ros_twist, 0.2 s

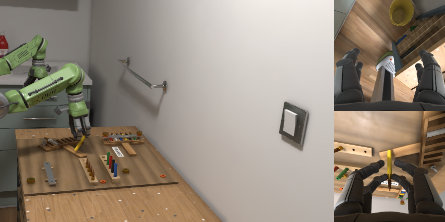R 545 -95 98, 18 1 -98, -20 98 -2, 20, tips 18 -18 146, 18 18 147, -18 11 145, -18 -11 146. L 422 440 125, 0 0 -100, 68 -73 0, 126, tips 18 74 147, 18 -74 147, -18 -74 147, -18 74 147. Base. Camera 225 -1740 701, 37 89 -27, 93 -36 9

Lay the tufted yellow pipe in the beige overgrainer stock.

right_twist: {linear: {x: -0.077, y: 0.146, z: -0.023}, angular: {x: -0.36, y: 0.80, z: 1.82}}
right_gripper: {position: 0.020}
right_thumb: {thumb_x: 0.000, thumb_y: 0.000, thumb_z: 0.000}
right_index: {index_x: 0.000, index_y: 0.000, index_z: 0.000}
right_middle: {middle_x: 0.000, middle_y: 0.000, middle_z: 0.000}
right_ring: {ring_x: 0.000, ring_y: 0.000, ring_z: 0.000}
left_twist: {linear: {x: 0.002, y: 0.001, z: -0.001}, angular: {x: 0.00, y: 0.00, z: 0.00}}
left_gripper: {position: 0.126}
left_thumb: {thumb_x: 0.000, thumb_y: 0.000, thumb_z: 0.000}
left_index: {index_x: 0.000, index_y: 0.000, index_z: 0.000}
left_middle: {middle_x: 0.000, middle_y: 0.000, middle_z: 0.000}
left_ring: {ring_x: 0.000, ring_y: 0.000, ring_z: 0.000}
cmd_vel: {linear: {x: 0.000, y: 0.000}, angular: {z: 0.00}}
